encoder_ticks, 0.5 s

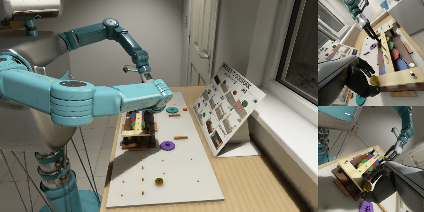R joints 96 39 -102 86 125 -58 -66, 488 -132 95, 0 0 -100, -15 99 0, 37, tips 16 20 125, 24 73 125, 6 73 126. L joints 111 44 -123 106 99 -29 -7, 488 138 94, 0 1 -100, -48 88 1, 37, tips 15 -21 124, 24 -73 126, 6 -73 126. Torso joints 321. Base. Camera 480 -863 564, 5 89 -45, 100 -6 -1
3140,2496,883,3026,3467,1391,1300,37,16,20,125,24,73,125,6,73,126,3311,2552,648,3251,3171,1719,1966,37,15,-21,124,24,-73,126,6,-73,126,321,0,0,2048

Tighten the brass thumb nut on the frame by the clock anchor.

3114,2333,914,2783,3513,1068,876,38,16,20,125,24,73,126,6,73,126,3207,2563,787,3391,2623,1442,2802,37,15,-20,124,24,-73,126,6,-73,126,322,0,0,2048
